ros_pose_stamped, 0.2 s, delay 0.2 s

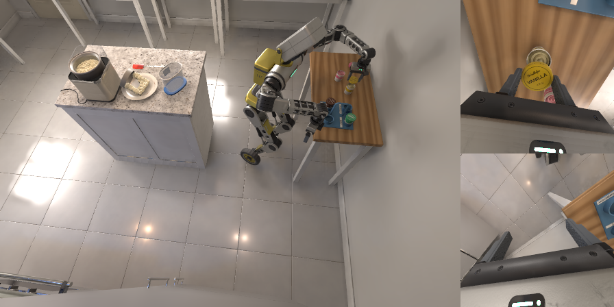R 377 -273 1013, 0 0 -100, 0 100 0, 110. L 435 321 949, 0 0 -100, -94 -34 0, 60. Base. Camera 445 -1120 2204, -28 37 -89, 83 56 -4
right_pose: {position: {x: 0.3772, y: -0.2727, z: 1.0128}, orientation: {x: 0.000, y: 1.000, z: 0.000, w: 0.000}}
right_gripper: {position: 0.1100}
left_pose: {position: {x: 0.4354, y: 0.3206, z: 0.9493}, orientation: {x: -0.817, y: 0.576, z: 0.001, w: 0.001}}
left_gripper: {position: 0.0595}
base: {forward: 0.0000, left: 0.0000, turn_left: 0.000}

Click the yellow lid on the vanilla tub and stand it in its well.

left_pose: {position: {x: 0.4363, y: 0.3178, z: 0.9438}, orientation: {x: -0.817, y: 0.576, z: -0.014, w: -0.009}}
left_gripper: {position: 0.0458}
base: {forward: -0.0001, left: 0.0000, turn_left: 0.000}
